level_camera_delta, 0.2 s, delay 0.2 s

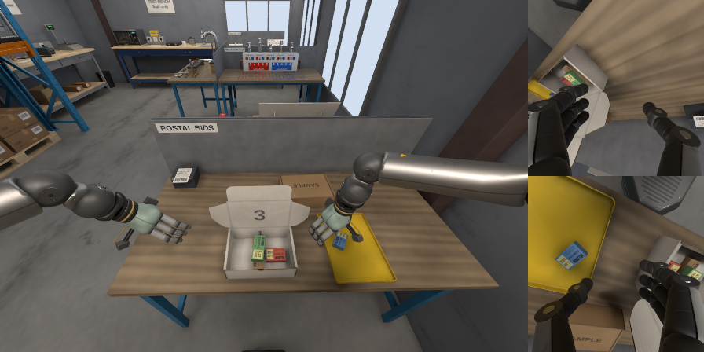R 223 593 362, -10 99 4, -89 -7 -45, 68, tips 0 -44 145, 23 42 147, 0 42 146, -23 42 146. L -291 527 348, 41 86 29, -77 16 62, 79, tips 0 49 145, 23 -48 146, 0 -48 146, -23 -48 147. Base. Camera 743, 0 66 75, 100 0 0

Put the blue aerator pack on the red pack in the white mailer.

R529509526496551503501t500500500i500500500m500500500r500500500 L500500500500500500501t500500500i500500500m500500500r500500500 B500500500
